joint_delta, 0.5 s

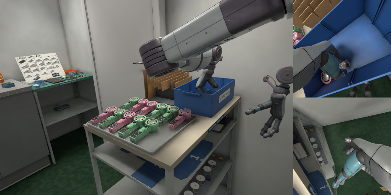R joints -17 13 -5 137 26 -97 142, 302 -120 789, 39 72 -58, -41 -42 -81, 119, tips 21 -14 152, 30 130 154, 6 130 155. L joints 77 22 -88 102 61 -94 96, 521 -73 868, -54 -6 -84, -80 -28 54, 17, tips 22 -32 153, 23 -84 155, 9 -54 92. Torso joints 540. Base. Camera -59 763 1237, 78 -53 -33, -58 -81 -7

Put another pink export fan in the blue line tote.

R500500500501500500500500t500500500i500500500m500500500 L511502499513509495511500t500500500i500500500m500500500 B500500500
